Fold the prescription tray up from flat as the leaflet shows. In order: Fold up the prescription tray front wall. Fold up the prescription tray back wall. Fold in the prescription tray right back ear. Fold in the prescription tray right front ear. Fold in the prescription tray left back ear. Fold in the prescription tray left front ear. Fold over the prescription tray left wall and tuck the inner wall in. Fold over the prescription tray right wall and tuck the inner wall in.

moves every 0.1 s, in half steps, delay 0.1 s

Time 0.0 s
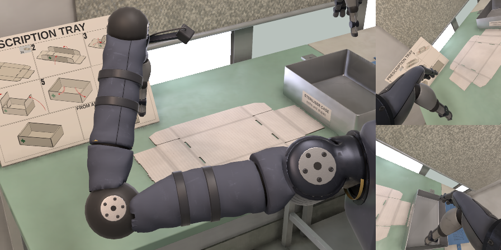C533 R593648592500600500489500599096t515488623i521606624m504606625r487607622l472604602e668631548 L474656521500600500511500401096t515512623i521394624m504394625r487393622l472396602e469664441

hold
B500500504
B500500516
B500500532
L497500496 B500500547
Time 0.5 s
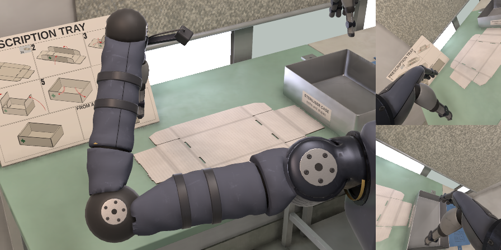C533 R589648592500600500486500599096t515488623i521606624m504606625r487607622l472604602e666631549 L472656517500600500514500401096t515512623i521394624m504394625r487393622l472396602e469664439

R493498497 B500500559
L497500496 B500500567
L499500496 B500500571
B500500570
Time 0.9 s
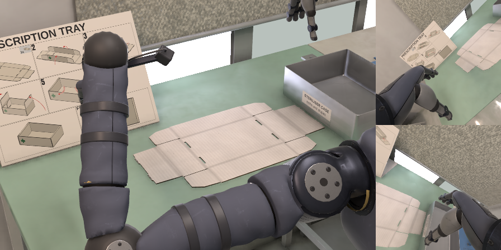C533 R562648585500600500468500595096t515488623i521606624m504606625r487607622l472604602e648631557 L461657491500600500532500405096t515512623i521394624m504394625r487393622l472396602e472664416

R502500500 B500500566
B500500559
B500500548
B500500534
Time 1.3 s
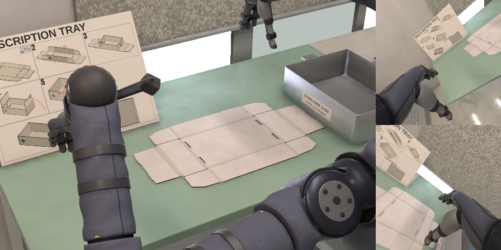C533 R536648574500600500451500587096t515488623i521606624m504606625r487607622l472604602e625631563 L455657462500600500549500413096t515512623i521394624m504394625r487393622l472396602e481664389

L501498504 B500500519
R505500503 L501498506
hold
L503500504
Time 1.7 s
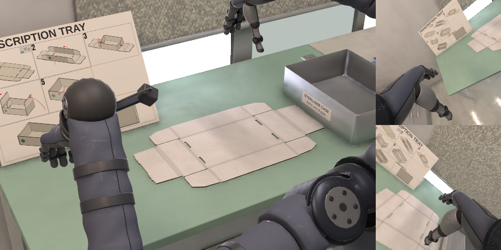C533 R530648571500600500446500584096t515488623i521606624m504606625r487607622l472604602e617631564 L455656455500600500554500416096t515512623i521394624m504394625r487393622l472396602e485664381

hold
hold
R500500500
hold
hold
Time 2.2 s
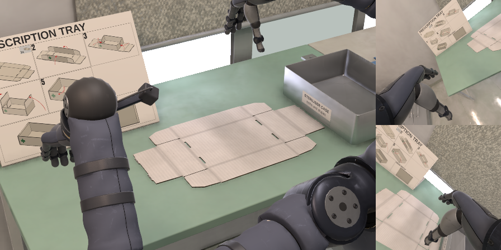C533 R531648571500600500446500584096t515488623i521606624m504606625r487607622l472604602e617631564 L455657455500600500553500415096t515512623i521394624m504394625r487393622l472396602e485664381

Lm500501500
Li498500500m500515500r500508501l500501501
Li496500500m500547485r500538496l502520507
Li495500500m501555465r502563471l505552498
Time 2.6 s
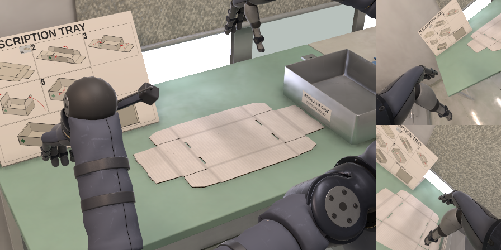C533 R531648571500600500447500585096t515488623i521606624m504606625r487607622l472604602e617631564 L455656456500600500553500415096t515512623i521394624m504398625r487395622l472396602e485664381

Lm502541453r502553450l507562471
Li498500500m502517465r502526452l505541452
Lm501505483r501505473l502514462
Ll500500483
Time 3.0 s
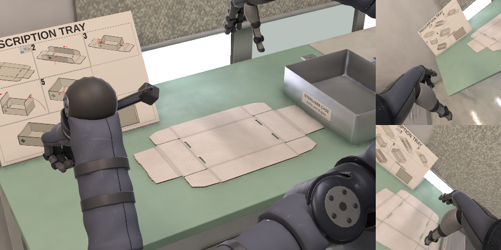C533 R531648571500600500447500585096t515488623i521606624m504606625r487607622l472604602e617631564 L455656456500600500553500415072t515512623i516396624m506455580r489460576l479462578e485664381

hold
Rt505503501i500503499 Lm500500499r500499499l500499498
Rt534524502i501513494m500508499r500503499 Lr500499499l501499499
Rt557554489i503522488m500522494r499512496l498504497 Ll501499499
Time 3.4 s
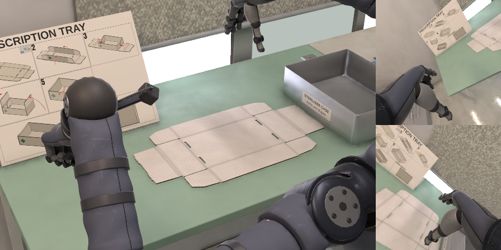C533 R531648571500600500447500584096t516489623i521606624m504606625r487607622l472604602e617631564 L455656456500600500553500415072t515512623i515394624m506456575r490460567l478462561e485664381

Rt553580469i505531477m500535486r497525488l494507495
Rt515588454m500532484r496527484l491513489
Rt485566462m501521486r497519486l490516486
Ri501507493m501512489r498510492l494511489
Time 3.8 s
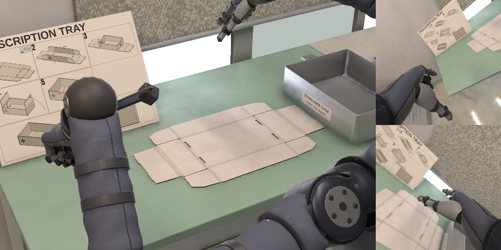C533 R531648571500600500447500585055t581568595i525635606m504641613r485630611l467609599e617631564 L455656456500600500553500415072t515512623i515394624m506456574r490460566l479461560e485664381

Rt487510496i499501499m500505495
Rt496495505i494480515m499483512r500493506l499501499
Rt494480512i491445527m499428519r502453519l501480512
Rt485466511i492421520m501399486r505412499l509440509
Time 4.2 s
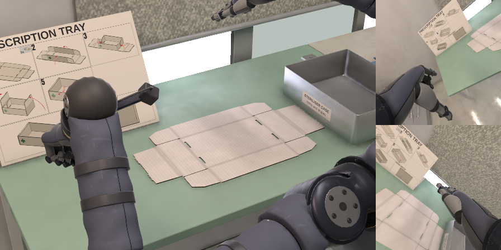C533 R531648571500600500447500584026t558600578i524635606m504648607r483638604l462618591e617631564 L455656456500600500553500415072t515512623i515394624m506456574r490460566l479461560e485664381

Rt472457502i498431506m503419457r506415461l515424480
Rt472463494i501459497m502464458r505450450l513446457
Ri501486497r502487467l509480464
Rt489488496i500495499m500498493l503498485
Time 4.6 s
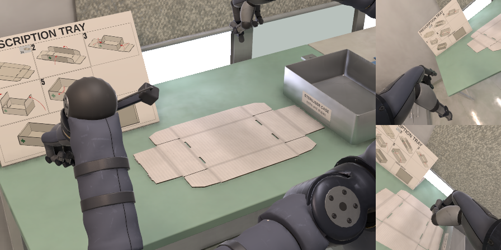C533 R531648571500600500447500585000t533557585i517553626m506545583r489541580l475540578e617631564 L455656456500600500553500415072t515512623i515394624m506456574r490460566l479461560e485664381

Rt496497497m500500495r500500494l501500495
Rt499499498m500500496r500500495l500501496
R497502496498500500500t498499498
R495506493492500503500
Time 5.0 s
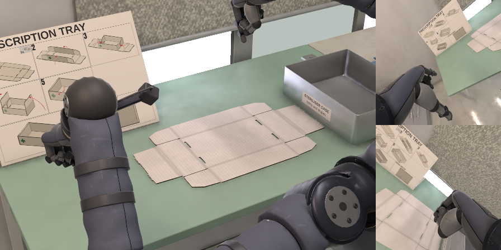C533 R531648571500600500447500584000t523545582i517548624m506544575r490540567l478539561e617631564 L455656456500600500553500415072t515512623i515394624m506456574r490460566l479461560e485664381

R492508487487498506500e505504503
R487512484483498509500e507504503
R484514478478498512500e507508505
R481514471470498515500e507514507
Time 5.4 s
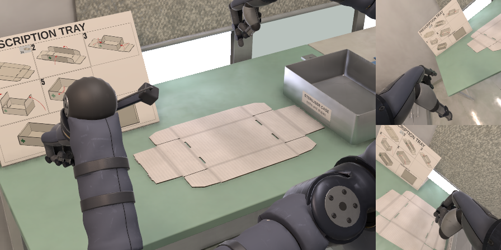C533 R529650568496600492446505584000t521544580i517548624m506543575r490540566l478539559e618632565 L455656456500600500553500415072t515512623i515394624m506456574r490460566l479461560e485664381

R478512465464500516500e509512507
R475512462461500519500e507514507
R475508458455502520500e510518509
R474500452447504521500e510520509
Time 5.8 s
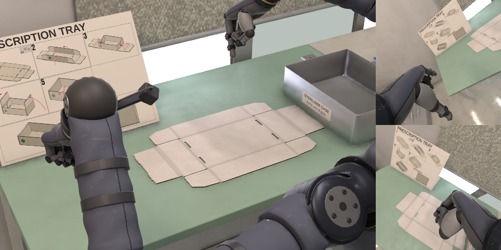C533 R523652560485593467444519580000t521544580i517548624m506543575r490540566l478539559e619635566 L455656456500600500553500415072t515512623i515394624m506456574r490460566l479461560e485664381

R471492450439508522500e510520509
R472482452435510523500e514524510
R474470456429512522500e514524510
R476458464420516521500e516526510
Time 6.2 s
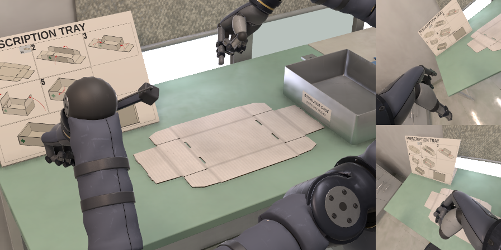C533 R517650548469567433443543570000t521544580i517548624m506543575r490540566l478539559e621639568 L455656456500600500553500415072t515512623i515394624m506456574r490460566l479461560e485664381

R478446475414520520500e514526510
R478436489410522519500e514528510
R481428505405522516500e518530509
R484424525399524513500e513530508
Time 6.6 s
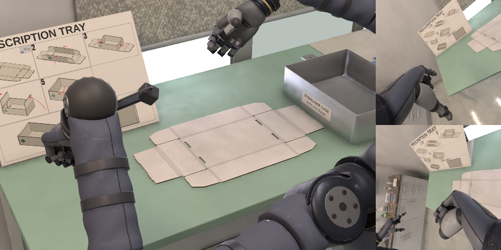C533 R511636541451511413442570542000t521544580i517548624m506543575r490540566l478539559e624644570 L455656456500600500553500415072t515512623i515394624m506456574r490460566l479461560e485664381

R487424543396524509500e517530507
R489428557393522506500e515528506
R491436568389520504500e509528505
R490450577387518501500e507528503
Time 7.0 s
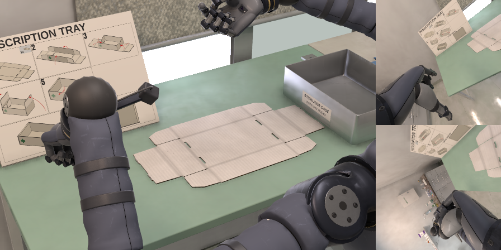C533 R507618550439449440440580492000t521544580i517548624m506543575r490540566l478539559e627649571 L455656456500600500553500415072t515512623i515394624m506456574r490460566l479461560e485663381

R490464577388514496500e507520503
R490480573388510494500e502520502 Le502498498
R489498567387506490500e498522500 Le498504502
R483520558389502488500e494520499 Le497506505
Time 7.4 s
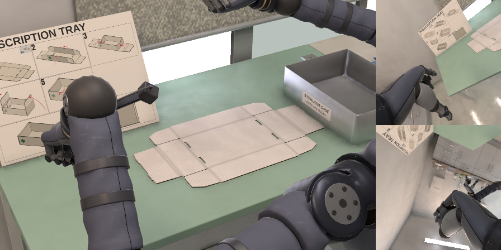C533 R504608569434425504439552440000t521544580i517548624m506543575r490540566l478539559e628654572 L455656456500600500553500415072t515512623i515394624m506456574r490460566l479461560e485663381

R479534544390500486500
R479554530391496482500
R481564517395496479500
R483576505398496474500e493510497 Le500500498
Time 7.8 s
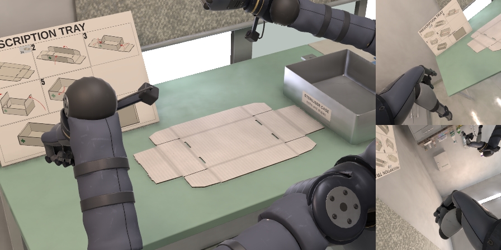C533 R500617581426460554442497419000t521544580i517548624m506543575r490540566l478539559e626657571 L455656456500600500553500415072t515512623i515394624m506456574r490460566l479461560e485664381

R487588496400496470500e496510499
R492598491403500465500e498512498
R505606491409504463500e496516499
R517614495414508458500e502518500
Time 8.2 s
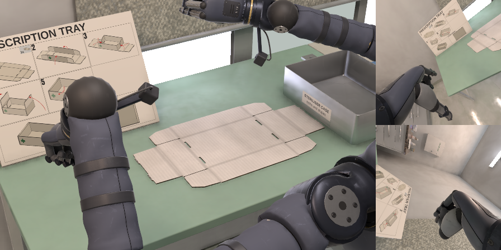C533 R497638582423523560437454437000t521544580i517548624m506543575r490540566l478539559e625660571 L455656456500600500553500415072t515512623i515394624m506456574r490460566l479461560e485663381

R531608501424510456500e508516501
R542600507438512458500e508520501
R551590512449514460500e514520502
R553580515457512461500e512520500
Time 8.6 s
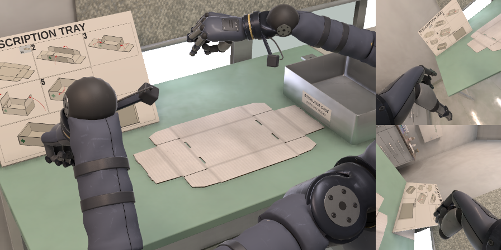C533 R503664581443573537418451471000t521544580i517548624m506543575r490540566l478539559e626664571 L455656456500600500553500415072t515512623i515394624m506456574r490460566l479461560e485663381

R556570517465512463500e508516501
R556562517470510466500e514510502
R553556515475508470500e514510502
R549544512479508473500e512510500
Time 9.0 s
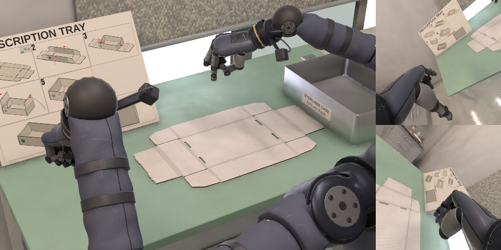C533 R516681583468593517405469490000t521544580i517548624m506543575r490540566l478539559e629668571 L455657456500600500553500415072t515512623i515394624m506456574r490460566l479461560e485664381

R544536509482506477500e506512499
R538530508485504482500e506512499
R532524507489504486500e508506501
R525518504492502487500e504506499
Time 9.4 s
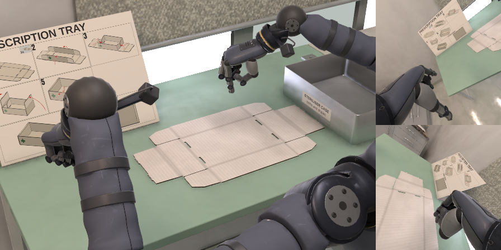C533 R527689585485599504401485498000t521544580i517548624m506543575r490540566l478539559e631671571 L455656456500600500553500415072t515512623i515394624m506456574r490460566l479461560e485663381

R516512501494502491500e502504500
hold
R502500500
hold
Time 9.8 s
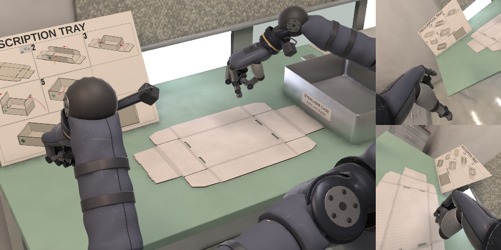C533 R531692585491600500400491500000t521544580i517548624m506543575r490540566l478539559e632672571 L455656456500600500553500415072t515512623i515394624m506456574r490460566l479461560e485664381

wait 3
L500502500
L498506498500498498500
L498512498500496498500
L496516499501494496500
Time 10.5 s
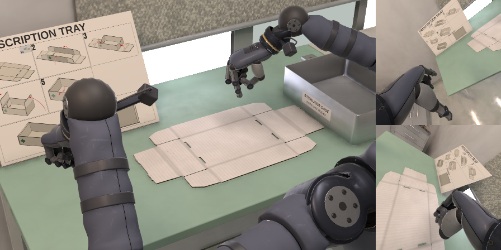C533 R531692585491600501400491500000t521544580i517548624m506543575r490540566l478539559e632671571 L455657455501600500554499416072t515512623i515394624m506456574r490460566l479461560e485664381

L496518501501494496500e502518500
L496522501501492496500e499520506
L494526503501492494500e501520504
L494532503503492491500e504520499
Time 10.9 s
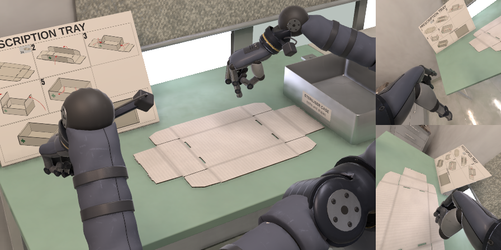C533 R531692585491600501400491500000t521544580i517548624m506543575r490540566l478539559e632671571 L454662456504600501559498419072t515512623i515394624m506456574r490460566l479461560e485667381

L495534505503490491500e506524497
L497538507503490491500e504528501
L498542512503492491500e503532506
L501546518502492489500e502536510
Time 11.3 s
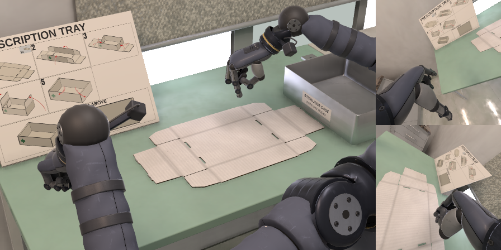C533 R531692585491600501400491500000t521544580i517548624m506543575r490540566l478539559e632671571 L453668457510599503563496423072t515512623i515394624m506456574r490460566l479461560e486672381

L502546524502492489500e499536516
L507550527504492489500e501538516
L510552535504494489500e499540520
L513550542504494487500e496540527
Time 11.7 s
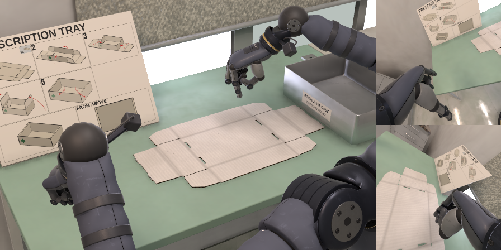C533 R531692585491600501400491500000t521544580i517548624m506543575r490540566l478539559e632671571 L454680463519598506568492427072t515512623i515394624m506456574r490460566l479461560e486680384

L519548552504496487500e495540531
L526548559504500489500e496540535
L531544564505502491500e495540541
L536540571505502491500e492538548
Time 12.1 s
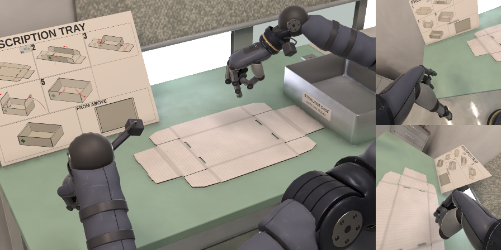C533 R531692585491600501400491500000t521544580i517548624m506543575r490540566l478539559e632671571 L459691474527596509568488427072t515512623i515394624m506456574r490460566l479461560e485688390

L543536578505504491500e490536552
L550530581505506493500e489532559
L557522584505508495500e490528562
L561516587506510497500e488520565
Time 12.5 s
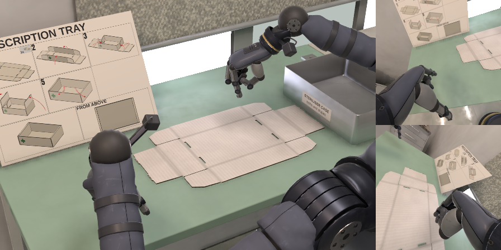C533 R531692585491600501400491500000t521544580i517548624m506543575r490540566l478539559e632671571 L469698491533594511564486425072t515512623i515394624m506456574r490460566l479461560e483695402

L567512586506512499500
L573506583504512501500e489510569
L574500581505514503500e488502571
L578496576505516505500e487494569
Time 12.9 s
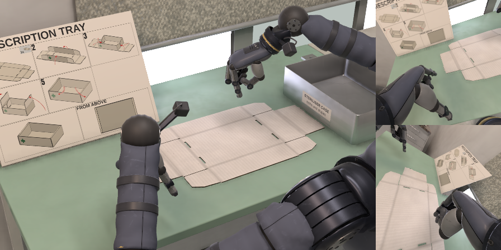C533 R531692585491600501400491500000t521544580i517548624m506543575r490540566l478539559e632671571 L482700508534593510558487420072t515512623i515394624m506456574r490460566l479461560e480698417

L581496570505516507500e489490569
L580492564505514507500e491484570
L579492558504514510500e491478566
L575490550504514512500e493472566
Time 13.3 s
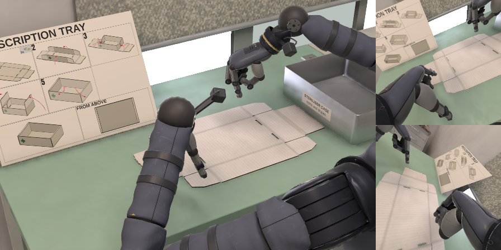C533 R531692585491600501400491500000t521544580i517548624m506543575r490540566l478539559e632671571 L500699525530595509548493412072t515512623i515394624m506456574r490460566l479461560e477696432

L572492543504514513500e494470560
L569494537504514513500e495466558
L564494532504514513500e494464550
L559494525502512514500e496462547
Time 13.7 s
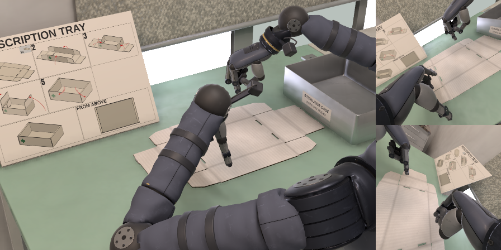C533 R531692585491600501400491500000t521544580i517548624m506543575r490540566l478539559e632671571 L516698534521597508539500408072t515512623i515394624m506456574r490460566l479461560e476690446

L552496520503512516500e499462545
L545500517503510516500e501466540
L539500514502510514500e500464535
L534500511502508512500e499464529
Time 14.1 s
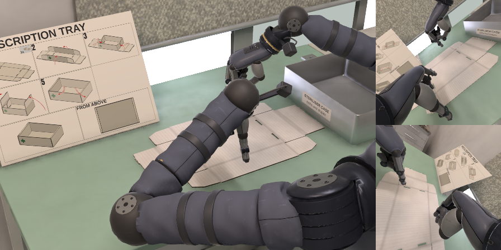C533 R531692585491600501400491500000t521544580i517548624m506543575r490540566l478539559e632671571 L526697539510599509530505405072t515512623i515394624m506456574r490460566l479461560e475682456

L530502507502506512500e498468523
L523502504502506510500e501472520
L519502503502506510500e503476518
L515502504501504508500e503480516
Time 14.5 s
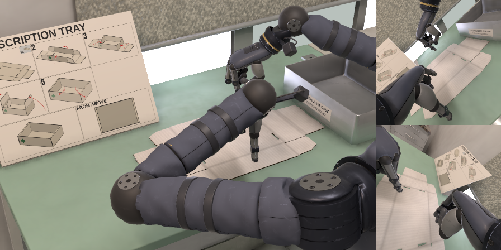C533 R531692585491600501400491500000t521544580i517548624m506543575r490540566l478539559e632671571 L531698540502600509525509404072t515512623i515394624m506456574r490460566l479461560e476674462

L511502502501502506500e502484512
L506502501501502504500e501492506
Le500496502
L502500500
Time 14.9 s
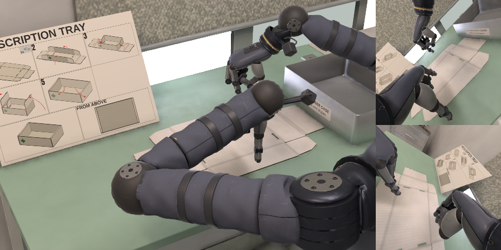C533 R531692585491600500400491500000t521544580i517548624m506543575r490540566l478539559e632671571 L533698541498599510523510403072t515512623i515394624m506456574r490460566l479461560e476671464

hold
hold
R475518518498496500500 L502506502t500498501i500502501
R450536539498492500500 L502512502t500490502i500510502
R440546544500490500500 L500516502t500488501i500512501
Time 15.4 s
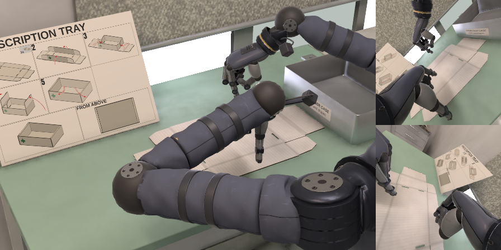C533 R527694588491600499400491498000t521544580i517548624m506543575r490540566l478539559e630672571 L534699541498599510523510403070t515511623i515396624m506456574r490460566l479461560e476671465

R444546542500492500500 L502516502t500487501i500511500
R457546534500494500500 L504514501500500502500
R472548529 L504514501i500509488
R482550525 L504514501t500499497i500512482
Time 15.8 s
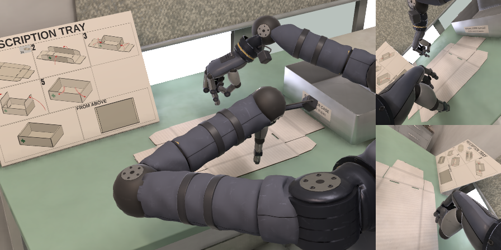C533 R517705596492600498401492493000t521544580i517548624m506543575r490540566l478539559e614672566 L534702541497599510523511403048t515496626i516410625m506456574r490460566l479461560e477673465

R488548522 L504514501t500495493i501510484
R494530513 L504514501t500491486i500502493
L504516501t500490484i500502498
R500498500 L504516501t500492492i500502499
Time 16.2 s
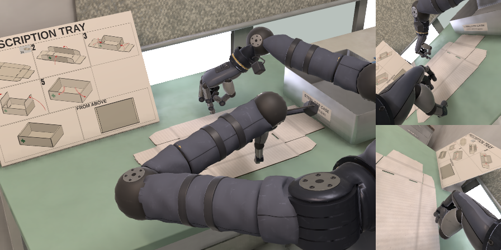C533 R514713600492600498401491493000t521544580i517548624m506543575r490540566l478539559e608674563 L535706542497599510523511403034t516488615i516422608m506456574r490460566l479461560e477675465

L505518503t500491502i502511497m500500498r500500498l500500498
L508524509t500498497i500500501m500501500r500501500l500501500
R500500500 L512530514t500496497i500504499m500500499r500500499l500500499
L515536520t500502495i499495501m500500501r500500501l500500501e511514514
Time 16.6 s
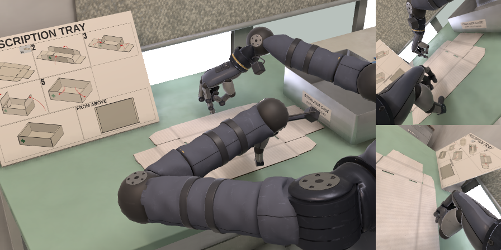C533 R514713600491600499401491493000t521544580i517548624m506543575r490540566l478539559e608674563 L536710543497599510523511403023t516481610i517427607m506457574r490460565l479461559e478677466

L515536520
L510522512
hold
Li500499500
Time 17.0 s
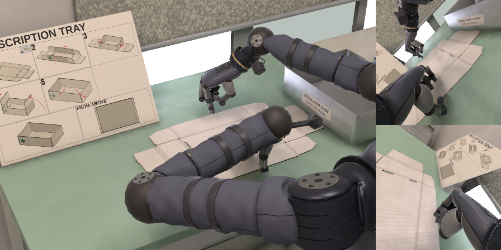C533 R514713600491600499401491493000t521544580i517548624m506543575r490540566l478539559e608674563 L539716546497599510523510403027t516482607i516424607m506457574r490460566l479461560e481680469

hold
R500502500 L500500500
R500512500 L500510500
R500522498 L500520498
R500524498 L500516498
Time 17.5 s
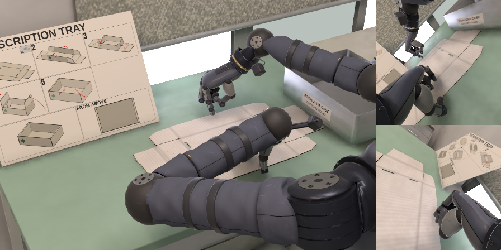C533 R514714600491600499401491493000t521544580i517548624m506543575r490540566l478539559e608675563 L539718546497599510523511403027t516482607i516423607m506457574r490460566l479461560e481681469

R500518498
R500514500
R502518500
hold
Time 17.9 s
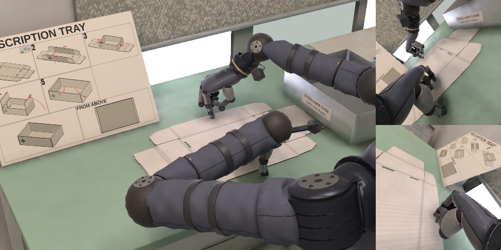C533 R514717600491600499401491493000t521544580i517547624m506543575r490540566l478539559e608676562 L539719546497599510523511403027t516482607i516423607m506457574r490460566l479461560e481682468

R502518500
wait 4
L499502504
hold
L498502502
hold
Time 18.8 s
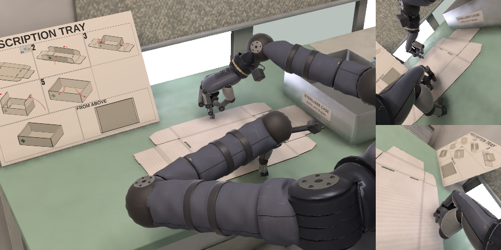C533 R514717600490600499401490493000t521544580i517546624m506543575r490540566l478539559e608676562 L539719546497599510523511403027t516482607i516423607m506457574r490460566l479461560e481682468

hold
L498506502
Ri500502500 L499512504
L494512511
Ri500503501 L491508518
Ri500501500 L491504518
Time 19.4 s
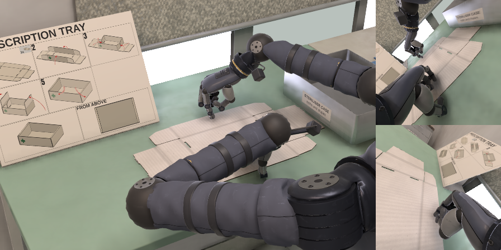C533 R514717600490600499401490493000t521544580i517547624m506543575r490540566l478539559e608676562 L538721547497599510523511403027t516482607i516423607m506457574r490460566l479461560e481683468

Ri499505502 L492502515
Ri500498499
Ri501496499
R500518500i501495498 L495502509
